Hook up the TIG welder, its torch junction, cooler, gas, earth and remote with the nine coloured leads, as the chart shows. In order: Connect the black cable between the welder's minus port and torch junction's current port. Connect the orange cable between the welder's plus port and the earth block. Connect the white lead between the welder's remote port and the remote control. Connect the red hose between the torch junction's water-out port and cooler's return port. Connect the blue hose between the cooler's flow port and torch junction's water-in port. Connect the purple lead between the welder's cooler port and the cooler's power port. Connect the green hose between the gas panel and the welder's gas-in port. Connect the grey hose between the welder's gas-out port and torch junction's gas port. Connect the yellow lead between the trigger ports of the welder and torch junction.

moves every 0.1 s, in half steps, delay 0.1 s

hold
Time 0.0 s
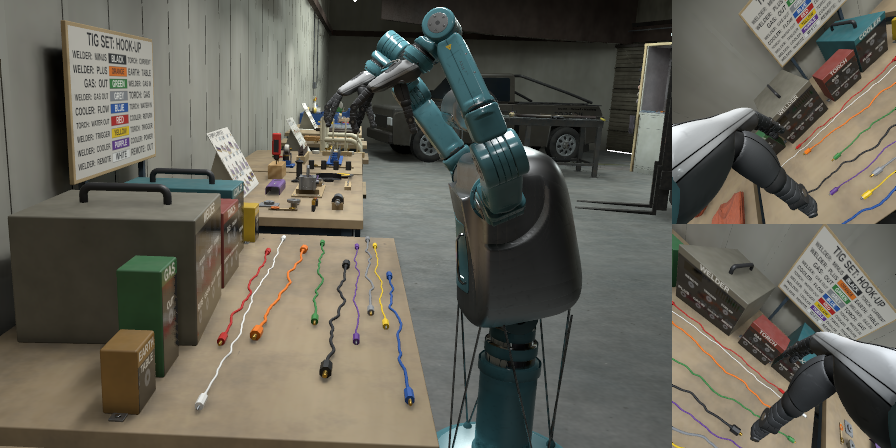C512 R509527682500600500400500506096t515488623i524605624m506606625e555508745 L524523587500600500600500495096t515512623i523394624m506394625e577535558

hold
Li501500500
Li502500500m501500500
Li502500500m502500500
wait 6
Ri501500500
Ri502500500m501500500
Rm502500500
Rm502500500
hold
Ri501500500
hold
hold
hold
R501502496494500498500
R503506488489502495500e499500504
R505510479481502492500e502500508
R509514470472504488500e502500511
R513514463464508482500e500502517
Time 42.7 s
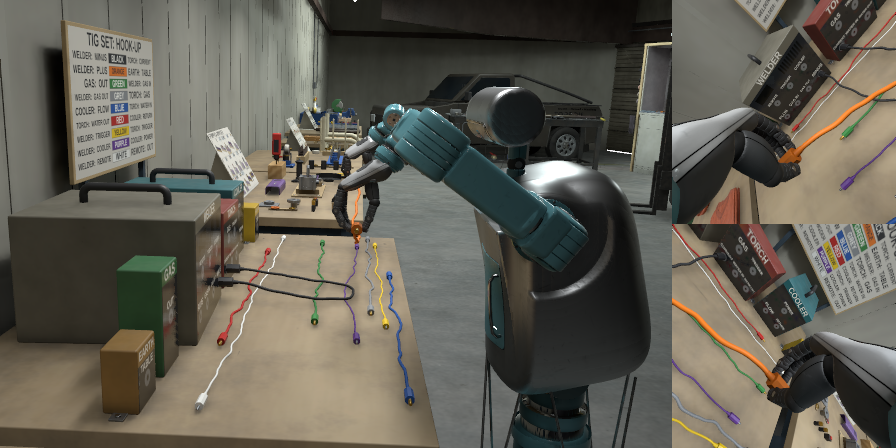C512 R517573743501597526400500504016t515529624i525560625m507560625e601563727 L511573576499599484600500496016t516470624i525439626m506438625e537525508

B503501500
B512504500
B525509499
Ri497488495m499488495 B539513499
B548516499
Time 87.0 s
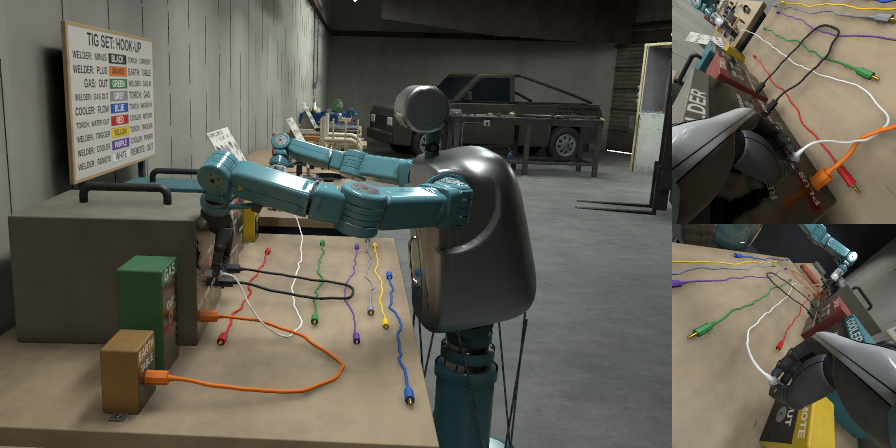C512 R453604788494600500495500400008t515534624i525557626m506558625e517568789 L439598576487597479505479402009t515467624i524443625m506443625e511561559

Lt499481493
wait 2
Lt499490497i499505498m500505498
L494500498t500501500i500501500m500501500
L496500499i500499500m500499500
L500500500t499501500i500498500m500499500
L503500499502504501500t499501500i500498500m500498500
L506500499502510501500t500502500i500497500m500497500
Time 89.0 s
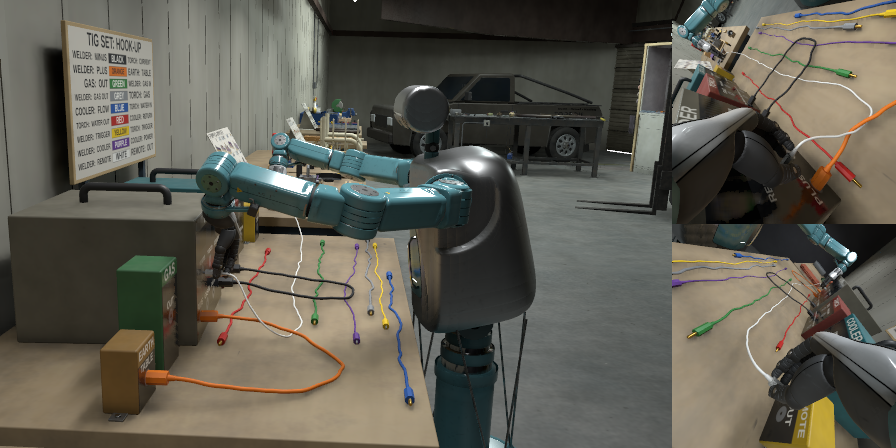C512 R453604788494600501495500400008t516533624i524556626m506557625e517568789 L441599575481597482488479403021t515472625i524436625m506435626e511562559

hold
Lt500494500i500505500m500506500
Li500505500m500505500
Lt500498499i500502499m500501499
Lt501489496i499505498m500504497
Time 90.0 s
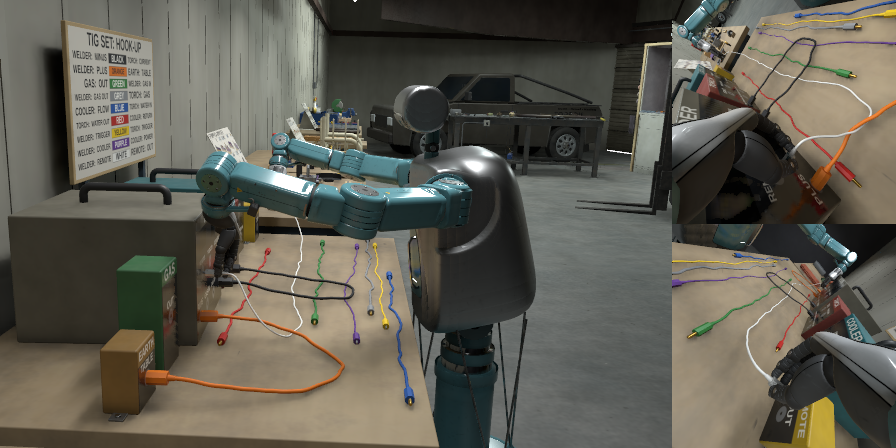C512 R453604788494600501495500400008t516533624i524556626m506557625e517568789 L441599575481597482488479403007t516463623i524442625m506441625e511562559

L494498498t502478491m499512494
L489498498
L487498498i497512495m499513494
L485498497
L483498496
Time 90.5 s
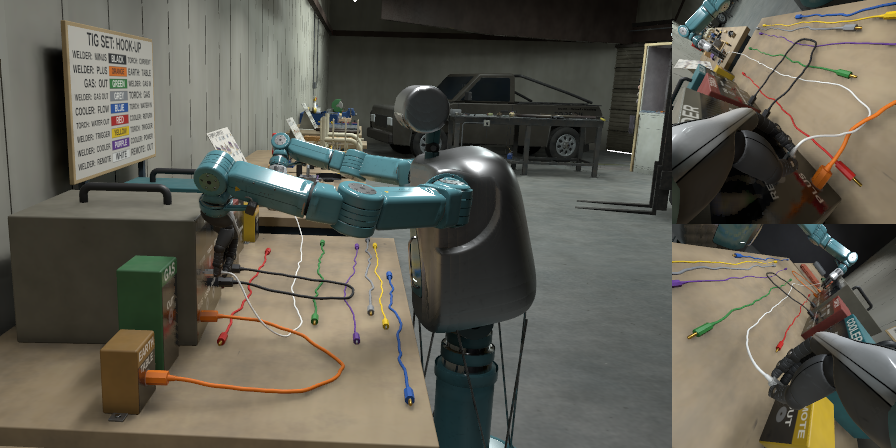C512 R453604788494600501495500400008t516533624i524556626m506557625e517568789 L440598575482597482487480403007t516463623i525442625m506441625e510562560

hold
L488500497
Rt502520493m500492496
L490500500
hold
hold
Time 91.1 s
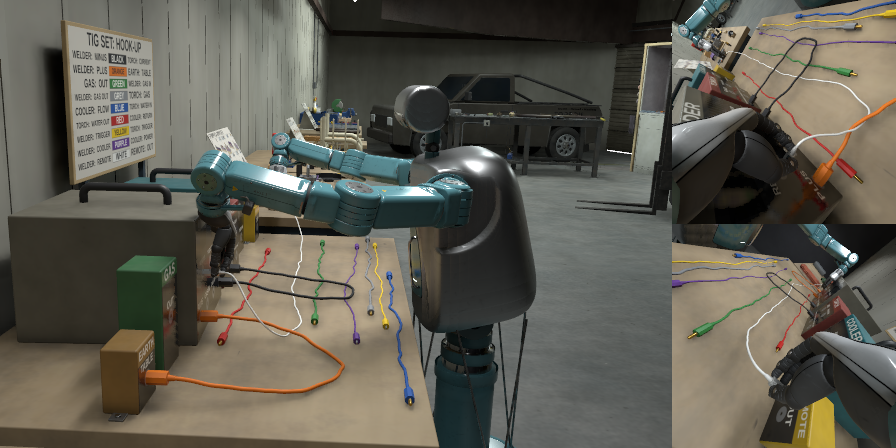C512 R453604788494600500495500400008t515533624i524556626m506557625e517568789 L439598575482597482487479403006t517462623i525441625m506440626e508561562

hold
L496500502
L501500503e508494491
L505500503
L506500502
hold
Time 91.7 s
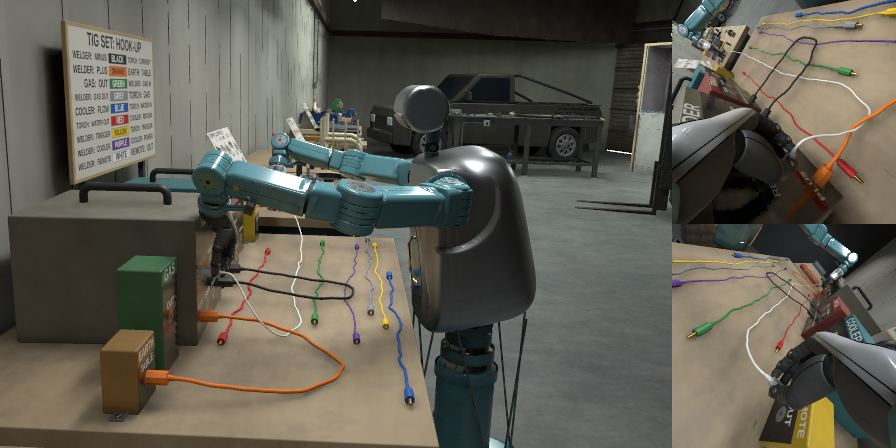C512 R453604788494600501495500400008t515533624i524556626m507557625e517568789 L439598575481596482488479403006t516463623i525442625m506441626e510561560

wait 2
Lt501489496i498506498m500507497
Lt501500500i501500500m500501500
Lt500501500i500499500m500499500
Lt500501500i500498500m500498500
L503500499t500501500i500498500m500498500
Lt500502500i500497500m500497500
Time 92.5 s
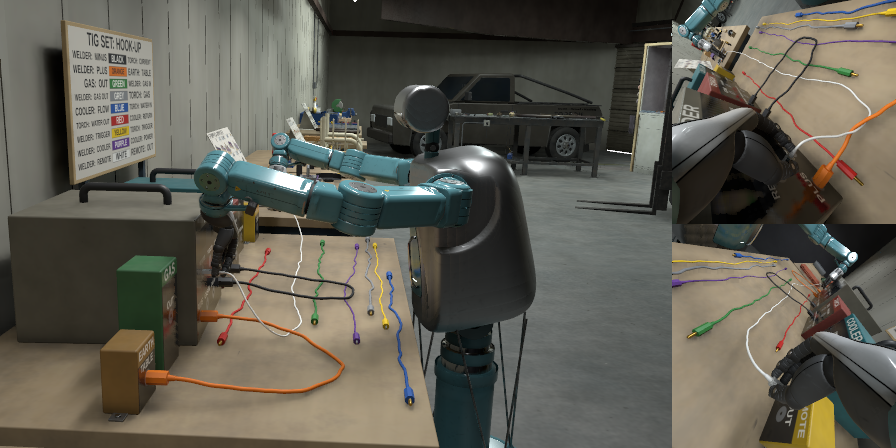C512 R453604788494600501495500400008t515533624i524556626m507557625e517568789 L440598575481597482488479403011t515466624i525441625m505439626e511561560

Lt500508500i500492500m500493500
Lt500507500
Li499495500m501496499
hold
L499496502500498500500
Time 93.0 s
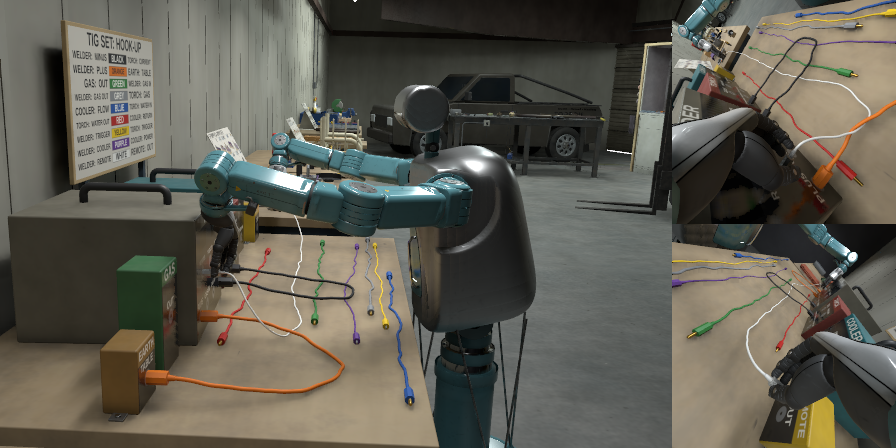C512 R453604788494600501495500400008t515533624i524556626m507557625e517568789 L440598575481597482488479403026t515473624i524433625m506433625e511561560

L498490503501494503500
L497484505499488504500
L498480506499484504500
L498480506501486503500
L497484505501488503500
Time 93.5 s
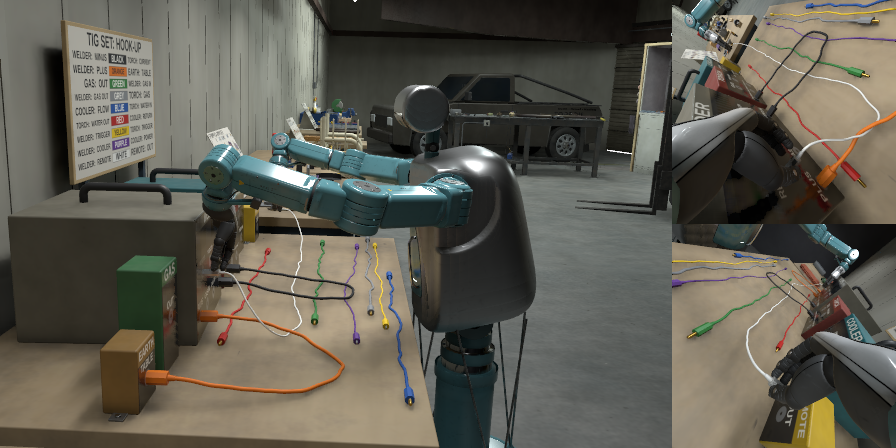C512 R453604788494600501495500400008t515533624i524556626m507557625e517568789 L440595576480596480497479402026t515474624i524432625m506432625e512560559

L498490503
hold
hold
hold
L499506497500504500500
L501514496501508498500t501494499i500503499m500502499
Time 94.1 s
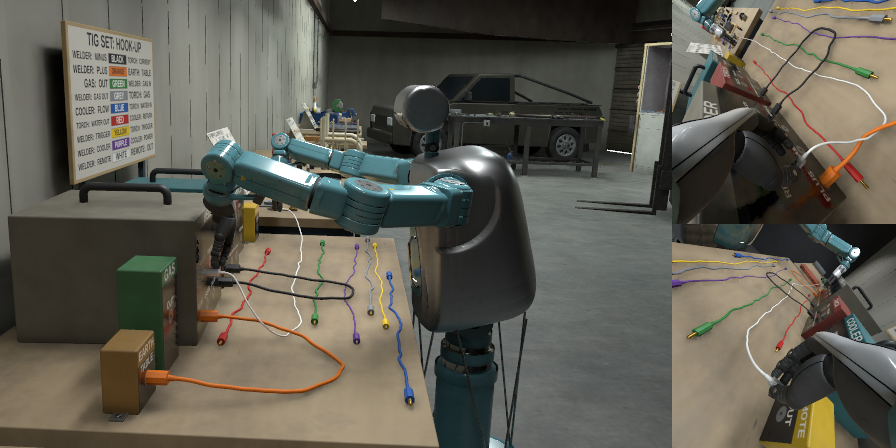C512 R453604788494600501495500400008t515533624i524556626m507557625e517568789 L439593577480596479501479402026t515474624i524432625m506432625e513559558

L501518496501512496500t500499500i500501500m500501500
L502520494501514496500t500496500i500501500m500501500
L501518496499514497500t501488497i499505499m500505499
L501514496499512497500t500501501i500501501m500501501
L499508497t500499500i500501500m500501500
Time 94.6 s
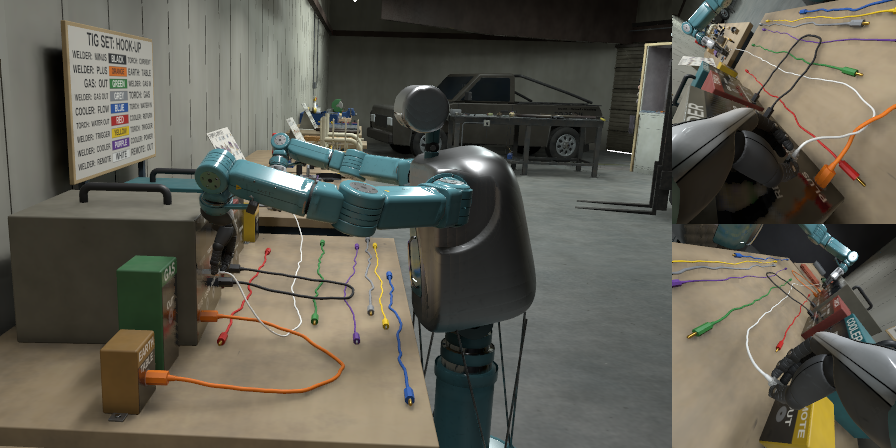C512 R453604788494600501495500400008t515533624i524556626m507557625e517568789 L439598575481596482489480403014t516466623i523437624m506436624e511561560

Lt501492498i500503499m500503499
Lt500503500i500499500m500500501
Lt499506501i500498501m500499501
Lt499507502
Lt500498501i500504500m500505500
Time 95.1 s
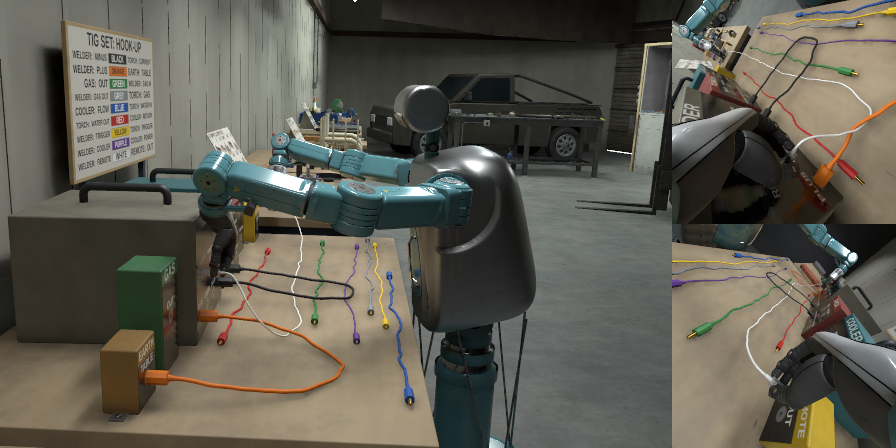C512 R453604788494600501495500400008t515533624i524556626m507557625e517568789 L439598575481597482488480403019t515470624i523435625m506436625e510561561

Lm500505500
Lt500494500i500505500m500505500
Lt500495500i500504500m500505500
Lt500499500i500505500m500501500
Lt501491497i499504499m500504498
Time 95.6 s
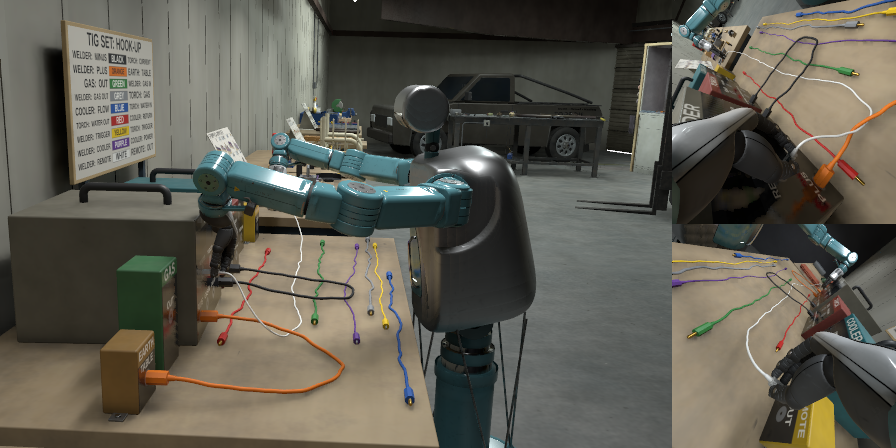C512 R453604788494600501495500400008t515533624i524556626m507557625e517568789 L439598575481597482488480403011t515467625i524440626m507441626e510561561

Lt502481493i499507497m499508496
Lt503474489i498511495m499512494
Lm499512494
L499498502i498512495m499514493
L497498501
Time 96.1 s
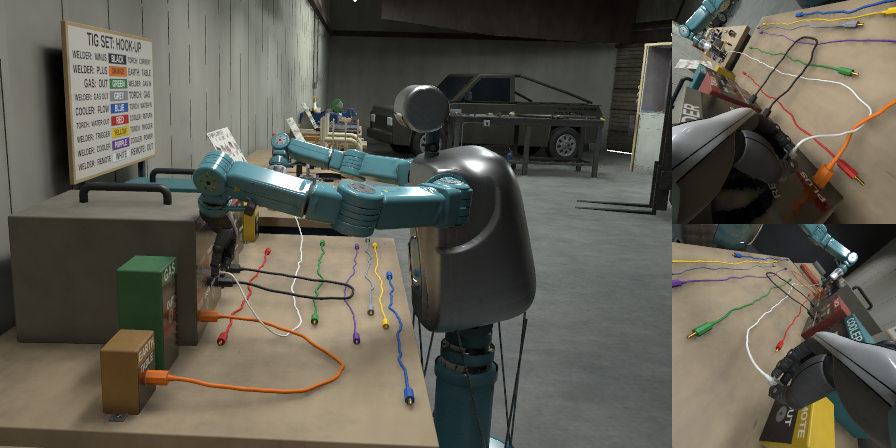C512 R453604788494600501495500400008t515533624i524556626m507557625e517568789 L439598575481597482488480403007t515464624i524442625m506441625e510561560

L495496497i497511496
L493496495
L491498496
hold
L489498495
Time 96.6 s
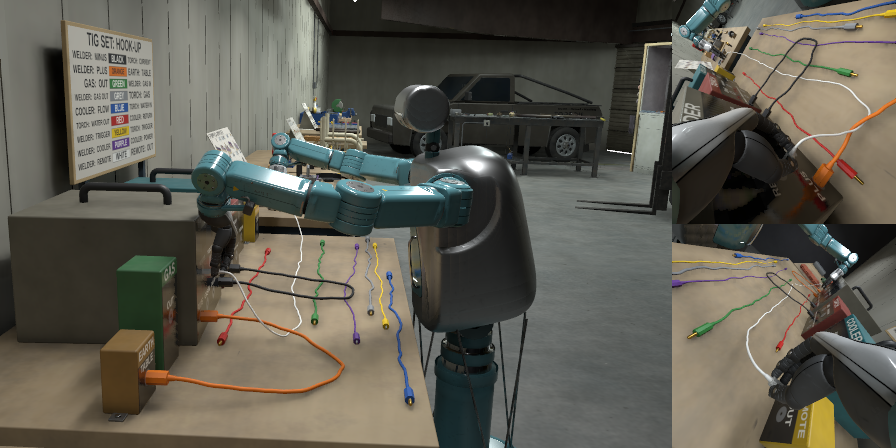C512 R453604788494600500495500400008t515533624i524556626m507557625e517568789 L439598575482597482487480403007t516463623i524441625m506441626e509561562

L488498497
L488498499
Lt502479491i497513494m499516492
hold
L490498500
Lt502477491i497512496m500514494
hold
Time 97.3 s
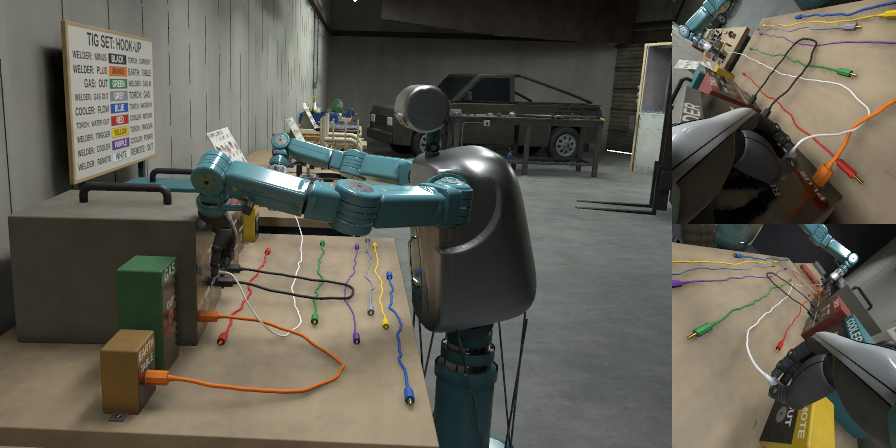C512 R453604788494600501495500400008t515533624i524556626m507557625e517568789 L439598575482597482487480403007t516462623i524441625m505441626e509561562

hold
L496498502
L502500504
L505500503
L505498503
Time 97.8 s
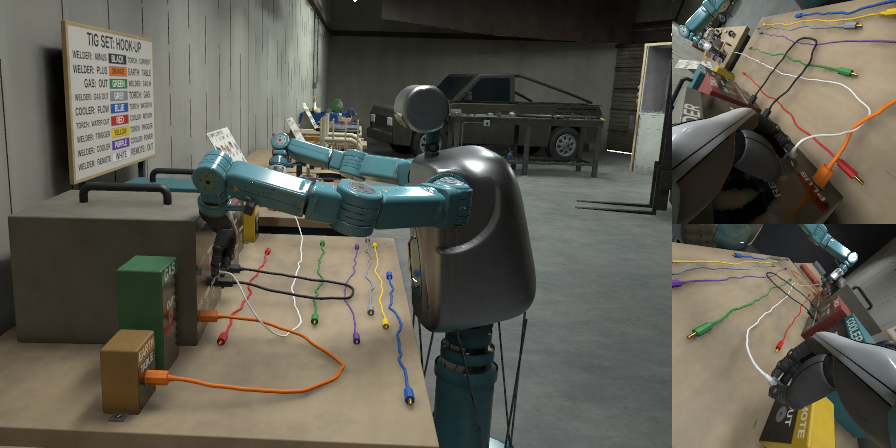C512 R453604788494600501495500400008t515533624i524556626m507557625e517568789 L439598575481597482487480403007t515463624i524441625m506441626e510561561

hold
L504500501
Ri497488495m499493497 Lt503476489
hold
hold
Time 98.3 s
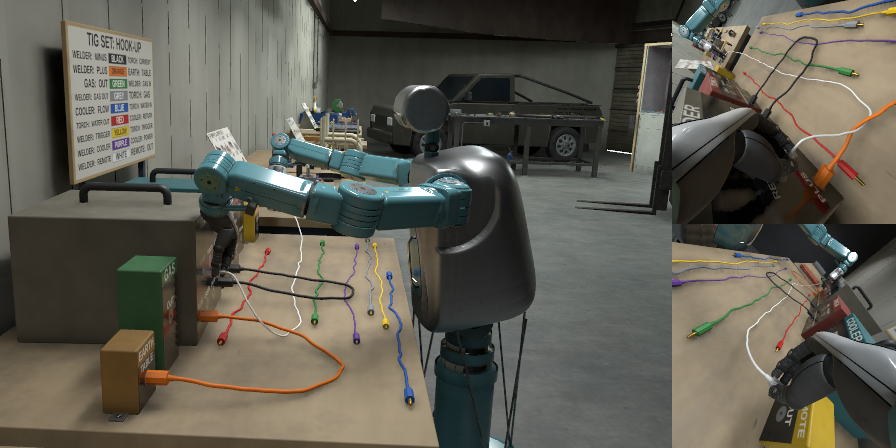C512 R453604788494600501495500400008t515533624i524556626m506557625e517568789 L440598575481596482488480403007t515463624i523442625m506441626e510561560

Lt502487496i499506498m500507497
Lt500500501i500499500m500500501
Lt500501500m500499500
Lt500501500i500498500m500498500
Lt501501499i500498500m500498499
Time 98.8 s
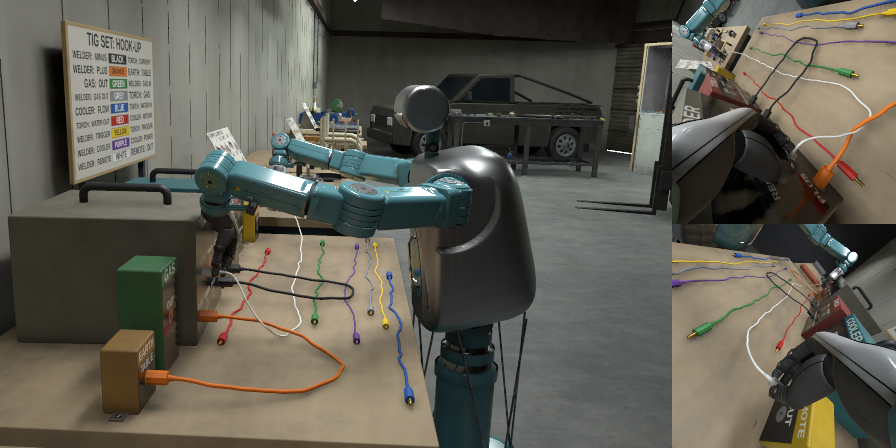C512 R453604788494600501495500400008t515533624i524556626m506557625e517568789 L440598575481597482488480403011t514466625i523441625m506440627e511561560

L500500500t501502499i500497500m500497499
Lt501508499i500492500m500492499
Lt500507500i500494500m500494500
hold
Lm500499500
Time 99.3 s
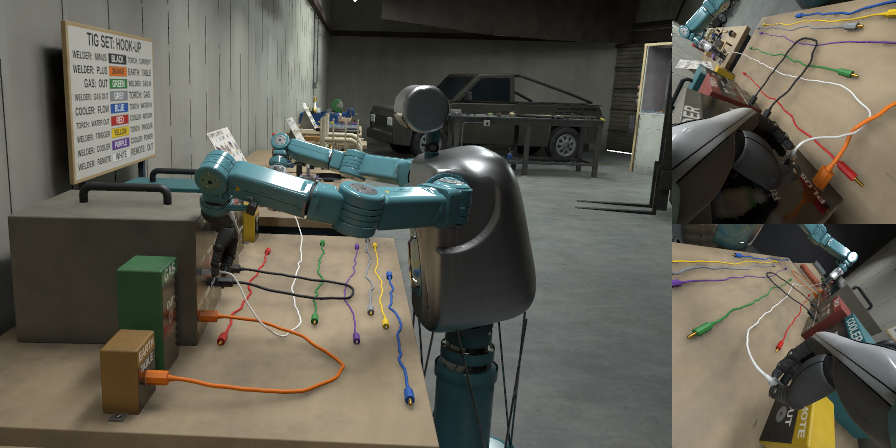C512 R453604788494600501495500400008t515533624i524556626m506557625e517568789 L440598575481597482488480403025t515473624i523433625m506433626e511561560

L500496500500498500500i500499500
L499492502499494502500
L497484505499488504500
L495480507499484504500
L495480507501486503500
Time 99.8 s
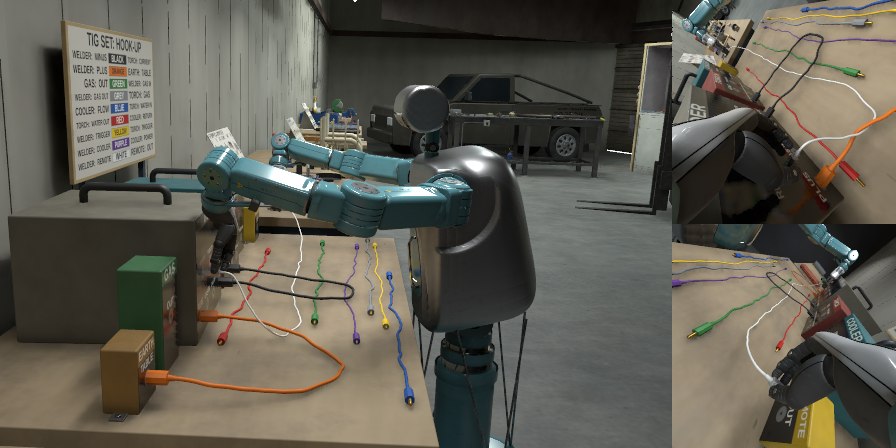C512 R453604788494600501495500400008t515533624i524556626m506557625e517568789 L440596576480596481494479402027t515474624i523432625m506432625e511561559

L497484505501488503500
L499490502501492503500
hold
hold
hold
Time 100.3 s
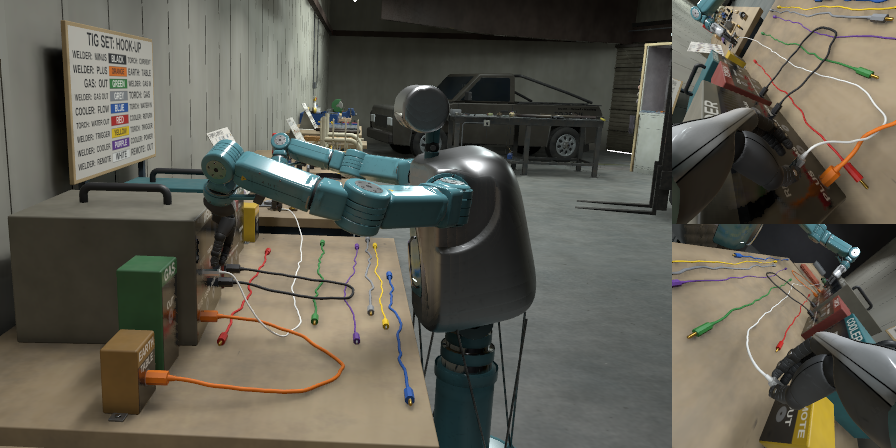C512 R453604788494600501495500400008t515533624i524556626m506557625e517568789 L439593577480596479502479402027t515474624i523432625m506432625e513560558

L501506498501506498500m500501500
L501514496499510497500t501493499i500503500m500504499
L501520496499514497500t500498500i500502500m500502500
L501520496501514496500t500496499m500502499
L501516496501512496500t501489497i499506498m500506498e492494509
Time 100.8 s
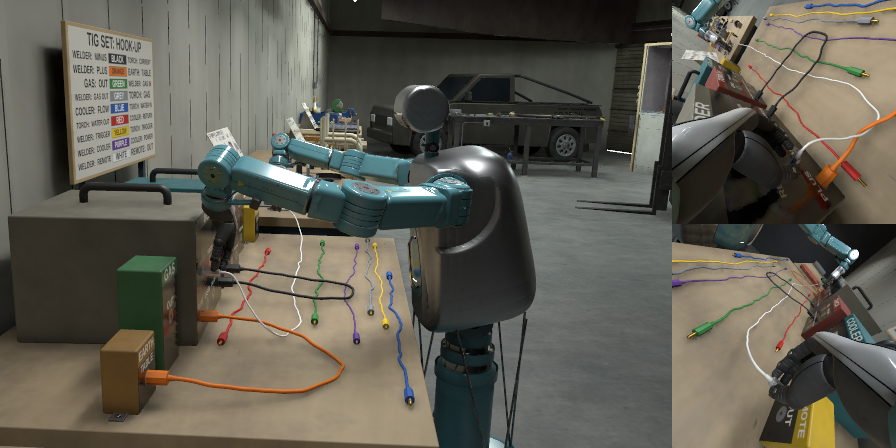C512 R453604788494600501495500400008t515533624i524556626m506557625e517568789 L439596576480596481494479402021t515470624i523434625m506434625e512561559

L501514496499510497500t500499500i500501500m500501500e493496507
Lt500496499i500503499m500502499
Lt500497500m500501500
Lt499505502i501499501m500498501
Lt499507502
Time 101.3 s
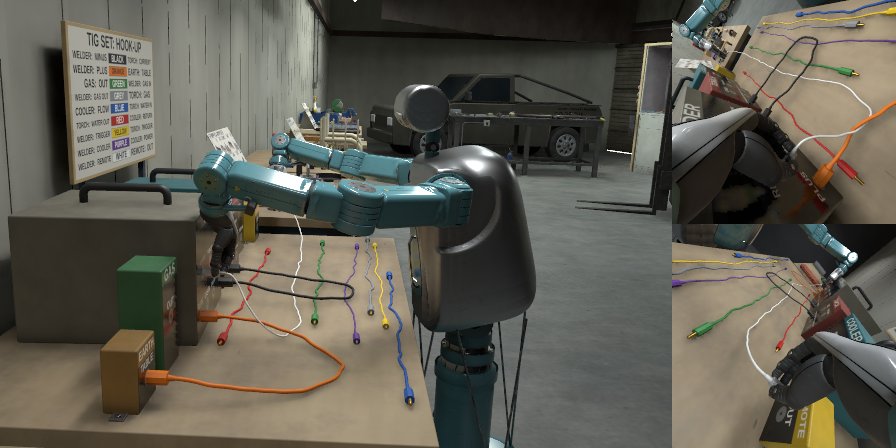C512 R453604788494600501495500400008t515533624i524556626m506557625e517568789 L440598575481597482488480403012t516465623i523438624m506438624e510561560

Lt499507501
Lt500503500
Lt500494500i500505500m500504500
Lt500494500
Li500506500m500505500
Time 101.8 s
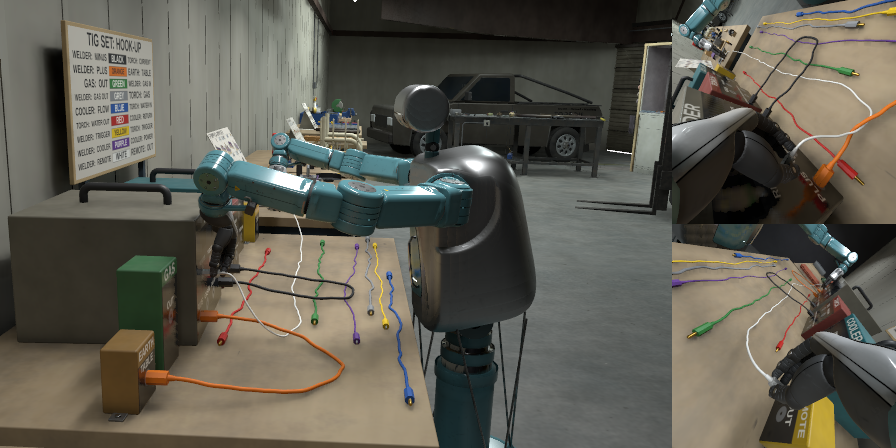C512 R453604788494600501495500400008t515533624i524556626m506557625e517568789 L439598575481597482488480403016t515469624i524438626m506438625e510561560

Lt500495500i500506500m500505500
Lt501500500i499501500m500505500
Lt501495499i499503499m500502499
Lt502485495i498508497m500505497
Lt502477491i498512495m499509495
hold
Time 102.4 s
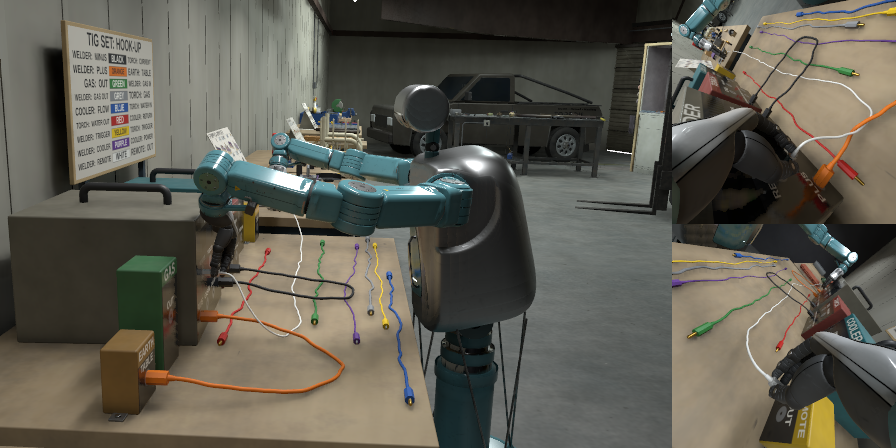C512 R453604788494600501495500400008t515533624i524556626m506557625e517568789 L440598575481597482488480403009t515466625i524442626m506441625e510561560

L497500501t502478491i497512495m499511495
L496500499t502482494i497510497m500510496
L494500498
L492500497t502480492i498512496m500511495
L491500496t502477491i497514495m499513494
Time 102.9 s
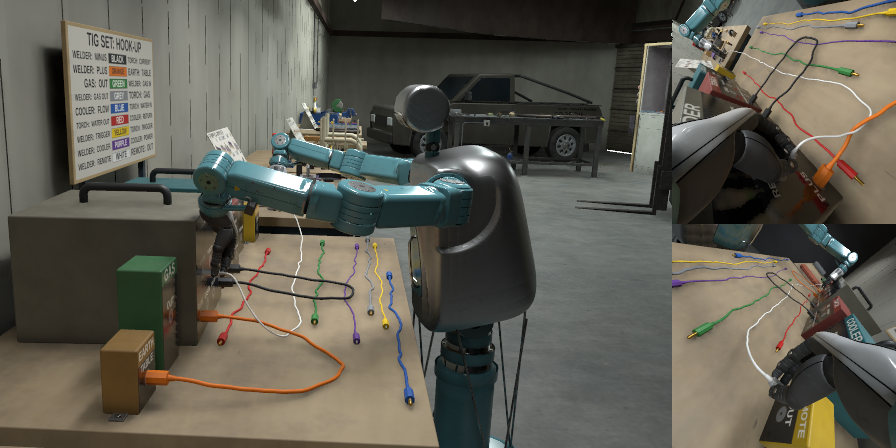C512 R453604788494600501495500400008t515533624i524556626m506557625e517568789 L439598575481597482488480403007t515464624i524442626m506441625e510561561

L488498497t502477490i497515494m499513493
L488500497
L488500497499500502500
L488500499
L490502500
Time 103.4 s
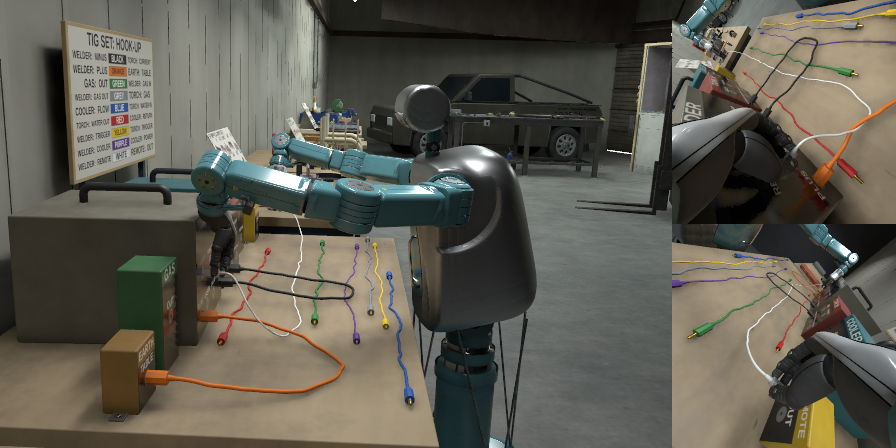C512 R453604788494600500495500400008t515533624i524556626m506557625e517568789 L439598575482597482487480403006t516462624i526442626m506440625e509560562

hold
hold
L496502502
L501502503
L503502502
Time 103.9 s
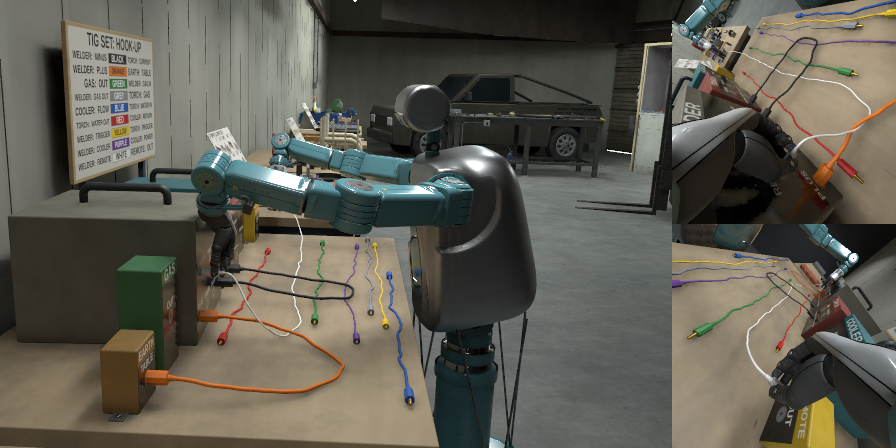C512 R453604788494600500495500400008t515533624i524556626m506557625e517568789 L439598575482597482488479403007t516463624i526442626m506441625e509560562

L506500502
hold
Lt503477491i496512495m500511495
Lt503475490i496513495m500512495
hold
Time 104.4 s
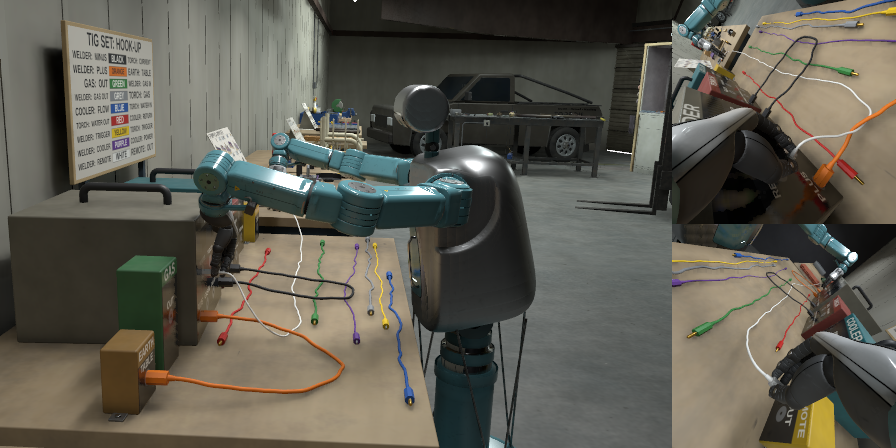C512 R453604788494600501495500400008t515533624i524556626m506557625e517568789 L440598575481596482488479403007t515464624i525443626m506442625e510561560

hold
Lt503478491i497511495m498510495
Lt502490496i499502498m499502498
Lt501504500i500492500m500493500
Lt501510500i501490500m500491500
Lt501511500i500490500m500491500
Lt500507500i500495500m500495500
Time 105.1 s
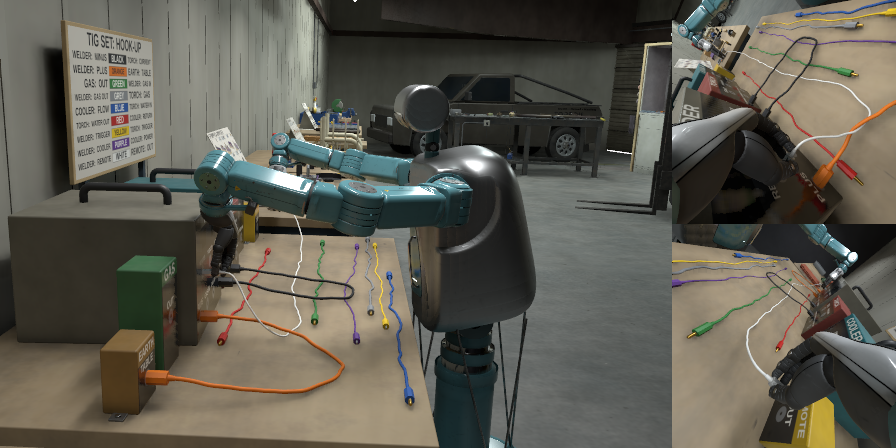C512 R453604788494600501495500400008t515533624i524556626m506557625e517568789 L440598575481596482488479403017t515468624i524437625m506436625e510561560

Lm500499500
Lt500500501
L502494501
L508482503
L520466506
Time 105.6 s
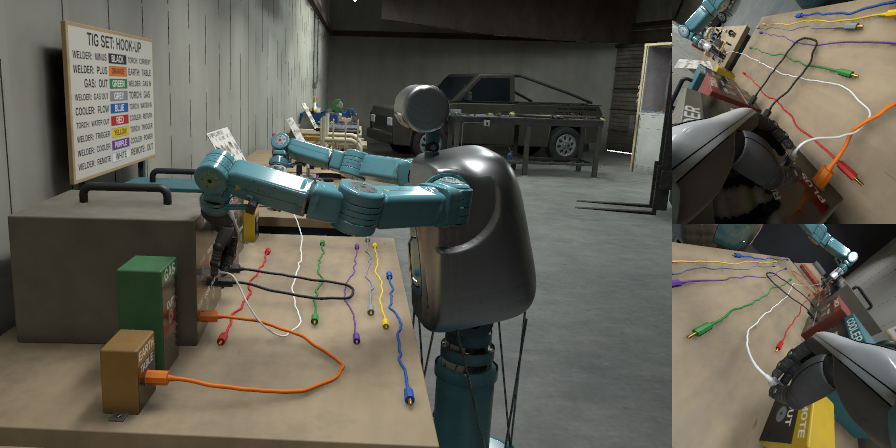C512 R453604788494600501495500400008t515533624i524556626m506557625e517568789 L440597575481596482488479403028t515475625i524432625m506432625e511561560

L533452508
L548444511
L565440511
L575446510
L574460509e551490465
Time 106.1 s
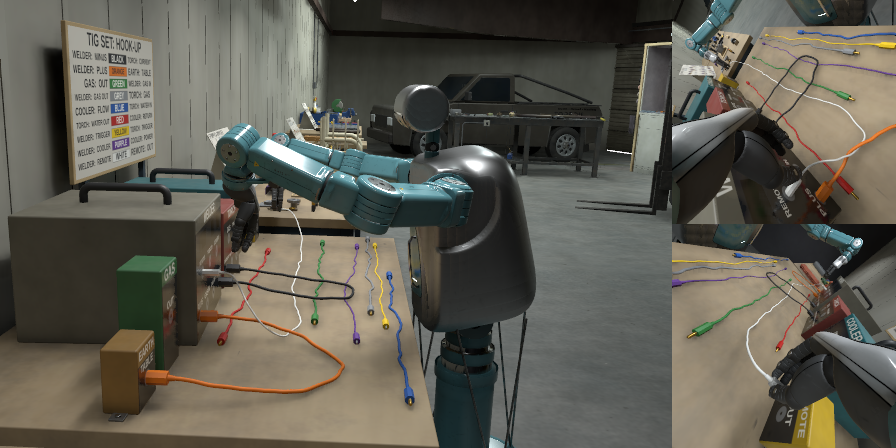C512 R453604788494600500495500400008t515533624i524556626m506557625e517568789 L452584578481596481488479403028t515475625i524432625m506432625e518558554

L559474506
L541484504
L523490501
Rm500492496
L502500501
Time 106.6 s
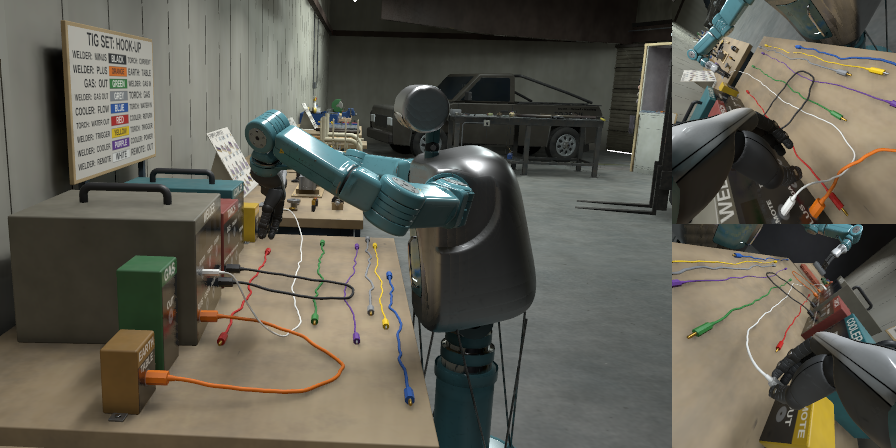C512 R453604788494600500495500400008t515533624i524556626m506557625e517568789 L464578579481596482488479403028t515475625i524432625m506432625e527557548

hold
hold
L500500500 B500499500
B500491500
B499477499
B498462499
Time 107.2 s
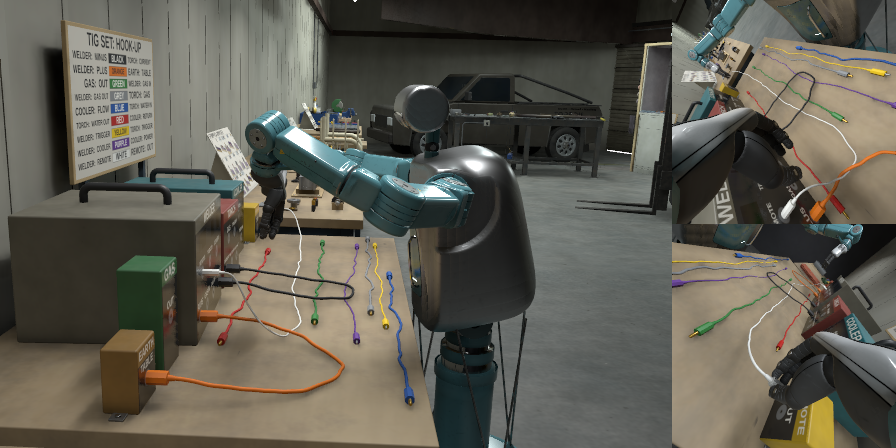C512 R453604790494600501495501400008t515533624i524556626m507557625e517568790 L464579581481597482488480403028t515475625i524432625m506432625e527557549

B498452498
B498447498
B498448499
B499454499
B499465499
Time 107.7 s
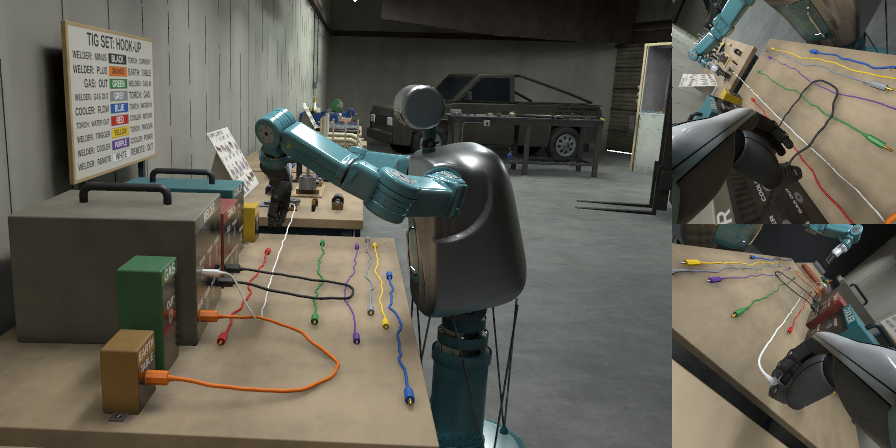C512 R456604819494600500495500400008t515533624i524556626m507557625e520568816 L466578610481596482487479403028t515475625i524432625m506432625e528557575

B499481499
hold
hold
hold
hold
